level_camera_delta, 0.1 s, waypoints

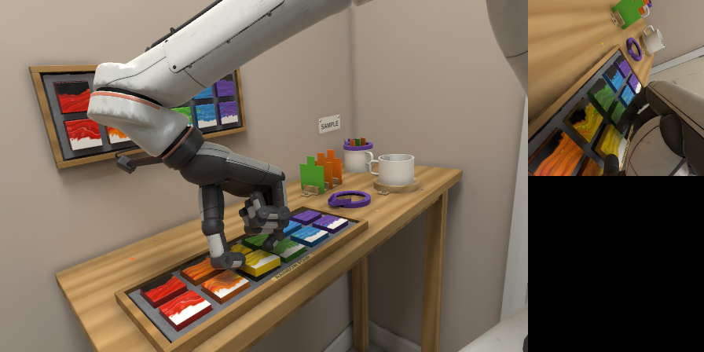R -33 251 438, 21 93 -29, 70 6 71, 26, tips 23 32 155, 24 96 157, 9 63 94, -14 60 83, -31 58 75. Base. Camera 280, -3 26 97, 100 10 0

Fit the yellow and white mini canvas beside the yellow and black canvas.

R499502502497500500486t500504499i501496499m500500500r500500499l501500500 B500500500
